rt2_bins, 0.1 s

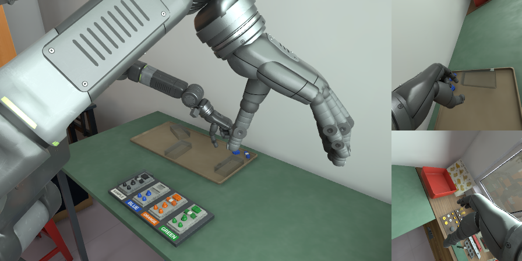R 580 -179 472, 0 0 -100, 100 0 0, 96, tips 15 -12 123, 21 106 124, 4 106 125, -13 107 122, -28 104 102. L 465 518 78, 4 0 -100, -100 0 -4, 22, tips 15 -21 124, 15 -72 125, 6 -44 74, -10 -40 66, -22 -40 59. Base. Camera 529 -522 661, -14 88 -45, 99 14 -3

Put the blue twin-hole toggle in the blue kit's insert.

0 128 128 128 128 128 128 0 128 128 128 128 128 128 128 128 128 128 128 128 128 128 128 137 139 128 129 129 153 199 128 128 128 128 128 128 128 128 128 128 128 128 128 128 128 128 128 128
